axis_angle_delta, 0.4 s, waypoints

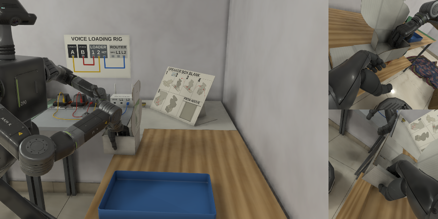R 416 50 35, 0 0 -100, -4 100 0, 3, tips 16 42 121, 21 60 124, 4 61 124, -12 62 120, -27 62 109. L 283 238 56, -18 -80 -58, -98 22 1, 47, tips 15 -16 125, 21 -77 126, 4 -78 126, -12 -78 122, -27 -80 109. Base. Camera 769 -998 555, -13 94 -31, 99 14 0

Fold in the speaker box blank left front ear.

right position: 0.0 -0.1 -1.0; rotation: -0.84 0.54 -0.09 0.8; gripper: 0.0; thumb: 0.2 1.7 -0.8; index: 0.0 -1.3 -0.5; middle: 0.0 -0.4 -0.1; ring: 0.0 0.0 0.0; little: 0.0 -0.2 -0.1
left position: 4.2 -1.0 -0.1; rotation: -0.03 0.06 1.00 2.9; gripper: 4.7; thumb: 0.0 0.1 0.0; index: 0.0 0.1 0.0; middle: 0.0 0.0 0.0; ring: 0.0 0.0 0.0; little: 0.0 0.0 0.0
base: 0.0 0.0 0.0
